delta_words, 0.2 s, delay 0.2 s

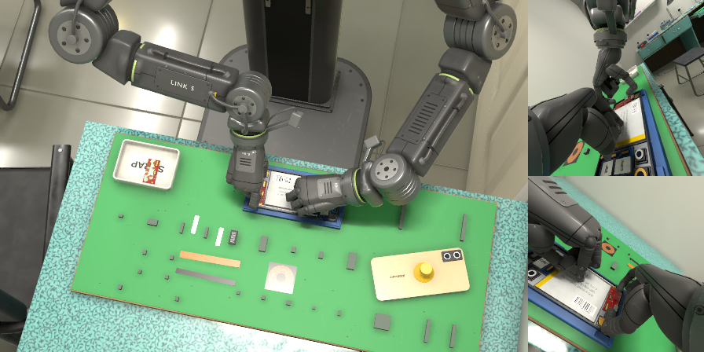R -51 1427 478, 13 99 -2, -23 1 -97, 20, tips 13 16 91, 14 60 91, 5 38 54, -9 35 48, -19 35 43. L 16 1426 463, -39 92 6, 92 39 10, 0, tips 17 -37 67, 14 -43 105, 5 -36 63, -8 -34 55, -19 -33 50. Base. Camera 1462, -3 94 33, 100 3 0

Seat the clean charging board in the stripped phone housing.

R left 12 up 7 away 2 close 1t500502499m500499507r500498507l500498504 L down 5 tipaway 0t500500500i500500499m500500500r500500500l500500501
